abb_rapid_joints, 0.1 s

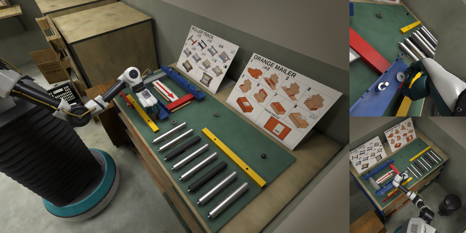R joints 25 28 79 -12 -103 86, 444 -534 61, 0 0 -100, -17 -98 0, 22, tips 15 28 125, 24 68 126, 6 62 124, -10 41 66, -21 39 59. Torso joints 332. Base. Camera -34 -1068 757, 53 43 -73, 58 -81 -6
MoveAbsJ [24.5,28.0,79.4,-11.6,-102.7,86.4], vmax, fine, tool0;
g_MoveTo 21.8;
Set_thumb [15.2,28.1,124.7];
Set_index [24.0,68.2,125.8];
Set_middle [5.8,61.6,123.7];
Set_ring [-10.0,40.7,65.5];
Set_little [-21.1,39.0,59.2];
Set_torso [331.7];
Set_base [0.0,0.0,0.0];

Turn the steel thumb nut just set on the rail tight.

MoveAbsJ [25.5,29.6,76.7,-10.1,-100.8,85.9], vmax, fine, tool0;
g_MoveTo 19.4;
Set_thumb [15.9,28.9,124.5];
Set_index [23.0,61.1,124.5];
Set_middle [5.9,64.5,125.3];
Set_ring [-10.0,40.7,65.6];
Set_little [-21.6,38.7,59.4];
